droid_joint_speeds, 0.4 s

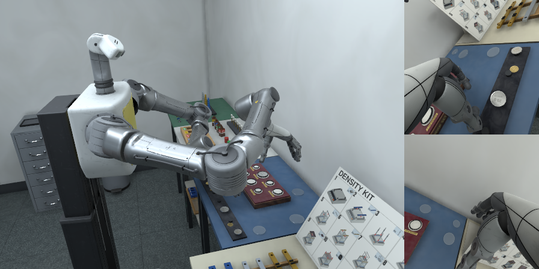R joints 72 50 -52 103 -125 87 -119, 647 -116 274, 0 0 -100, 100 0 0, 104, tips 9 -10 133, 25 112 135, 7 113 135, -11 113 131. L joints 54 37 -89 128 13 -78 85, 477 -13 60, 2 -3 -100, -90 44 -3, 24, tips 15 -23 123, 17 -79 123, 7 -47 80, -11 -43 71. Torso joints 775. Base. Camera 335 -1167 851, 4 91 -40, 100 -7 -6

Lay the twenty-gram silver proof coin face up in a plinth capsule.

[0.00, 0.00, 0.00, 0.00, 0.00, 0.00, 0.00, 0.00, 0.000, 0.000, 0.000, 0.000, 0.000, 0.000, 0.000, 0.000, 0.000, 0.000, 0.000, 0.000, -0.02, -0.14, -0.08, -0.01, -0.08, -0.07, 0.07, 0.77, 0.000, 0.000, 0.000, 0.000, 0.000, 0.000, 0.000, 0.000, 0.000, 0.000, 0.000, 0.000, 0.002, 0.000, 0.000, 0.000]
